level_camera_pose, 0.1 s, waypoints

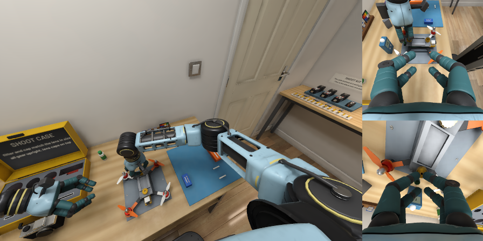R -208 567 282, -10 99 8, -67 0 -74, 4, tips 18 -12 132, 19 8 130, -19 10 131, -19 -11 131. L -319 468 145, 72 62 32, 41 0 -91, 26, tips 19 21 131, 19 -21 131, -19 -21 131, -19 21 131. Base. Camera 1456, 0 67 75, 100 0 0
R448642320490599508433500426004t500500500i500500500m500500500r500500500 L420617286572562532541500409026t500500500i500500500m500500500r500500500 B500500500

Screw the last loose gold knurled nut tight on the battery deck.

R450643322497599513402499481006t500503499i500504503m500501500r500499500 L420617286572562532540501409025m500499500r500501500 B501500500
